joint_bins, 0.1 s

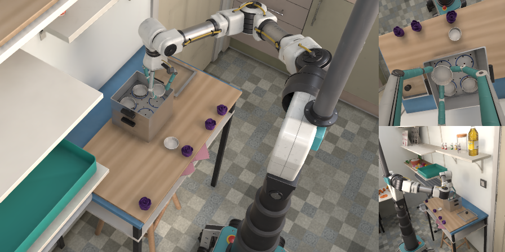R joints 66 47 -71 109 77 -101 23, 535 -232 176, -7 -5 -100, 81 59 -9, 52, tips 0 -33 199, 28 16 200, -28 16 200. Torso joints 439. Base. Camera 53 949 1640, 17 -58 -79, -92 -38 8

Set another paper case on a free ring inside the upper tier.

125 127 127 126 125 131 127 71 128 128 128 128 128 128 128 128 128 128 128 128 128
